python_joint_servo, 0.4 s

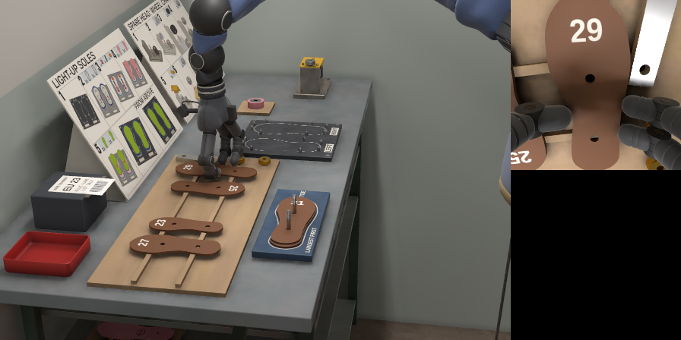R joints 121 54 -131 108 -73 16 -101, 691 -430 21, -9 2 -100, -50 -87 3, 46, tips 0 -35 159, 15 34 160, -15 33 160. Torso joints 598. Camera 870 1295 789, -13 -90 -41, -99 16 -3
arm.servo_j([2.109, 0.944, -2.286, 1.877, -1.272, 0.283, -1.770])
arm.gripper.move(0.046)
arm.move_thumb(0.000, -0.035, 0.159)
arm.move_index(0.015, 0.034, 0.160)
arm.move_middle(-0.015, 0.033, 0.160)
torso.move(0.598)

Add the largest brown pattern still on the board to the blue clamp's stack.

arm.servo_j([2.143, 0.941, -2.296, 1.880, -1.284, 0.306, -1.770])
arm.gripper.move(0.036)
arm.move_thumb(0.000, -0.030, 0.157)
arm.move_index(0.015, 0.029, 0.159)
arm.move_middle(-0.015, 0.029, 0.159)
torso.move(0.597)
